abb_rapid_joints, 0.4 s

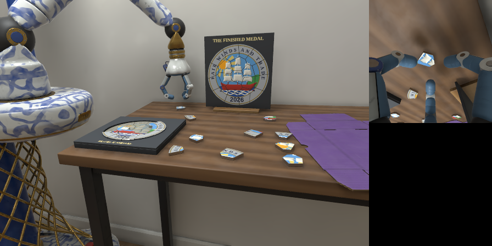R joints -60 46 -27 95 23 45 3, 449 318 41, 4 -4 -100, 94 35 2, 48, tips 0 -32 133, 27 16 133, -28 16 133. Torso joints 540. Base. Camera 738 -608 246, -27 91 -30, 96 27 -5
MoveAbsJ [-59.8,45.6,-26.9,94.8,22.8,44.8,3.3], vmax, fine, tool0;
g_MoveTo 47.9;
Set_thumb [0.0,-32.1,132.7];
Set_index [27.5,15.9,132.7];
Set_middle [-27.7,16.1,132.6];
Set_torso [539.7];
Set_base [0.0,0.0,0.0];

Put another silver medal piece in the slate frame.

MoveAbsJ [-57.3,47.6,-26.6,95.1,27.4,44.2,8.9], vmax, fine, tool0;
g_MoveTo 48.0;
Set_thumb [0.0,-32.4,132.4];
Set_index [27.3,16.0,132.7];
Set_middle [-28.1,16.0,132.5];
Set_base [0.0,-0.1,0.0];
